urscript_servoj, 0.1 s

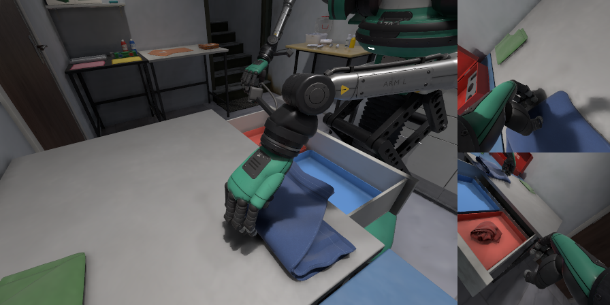R joints 19 108 -53 130 -33 -6 114, 385 -316 186, 20 10 -97, 87 45 23, 35, tips 15 22 124, 21 72 125, 4 72 125, -13 73 121, -28 75 109. L joints 76 30 -70 51 58 -62 28, 685 257 180, -18 -2 -98, -98 -10 18, 33, tips 15 -24 124, 21 -72 125, 4 -73 125, -13 -74 122, -27 -75 109. Torso joints 246. Base. Camera 811 483 487, -28 -77 -57, -93 37 -5
servoj([0.3260, 1.8869, -0.9265, 2.2682, -0.5697, -0.1096, 1.9911]) # right
rq_move(161) # right
set_thumb([0.015, 0.022, 0.124]) # right
set_index([0.021, 0.072, 0.125]) # right
set_middle([0.004, 0.072, 0.125]) # right
set_ring([-0.013, 0.073, 0.121]) # right
set_little([-0.028, 0.075, 0.109]) # right
servoj([1.3348, 0.5266, -1.2228, 0.8965, 1.0182, -1.0824, 0.4844]) # left
rq_move(167) # left
set_thumb([0.015, -0.024, 0.124]) # left
set_index([0.021, -0.072, 0.125]) # left
set_middle([0.004, -0.073, 0.125]) # left
set_ring([-0.013, -0.074, 0.122]) # left
set_little([-0.027, -0.075, 0.109]) # left
set_torso([0.246])
set_base([0.000, 0.000, 0.0000])

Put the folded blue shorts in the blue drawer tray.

servoj([0.3268, 1.8869, -0.9274, 2.2682, -0.5701, -0.1096, 1.9912]) # right
set_thumb([0.015, 0.021, 0.124]) # right
set_index([0.022, 0.072, 0.125]) # right
set_ring([-0.013, 0.074, 0.122]) # right
servoj([1.3167, 0.5296, -1.2284, 0.9063, 0.9944, -1.0530, 0.5028]) # left
rq_move(158) # left
set_thumb([0.015, -0.021, 0.124]) # left
set_index([0.021, -0.073, 0.125]) # left
set_middle([0.004, -0.072, 0.125]) # left
set_little([-0.027, -0.076, 0.109]) # left
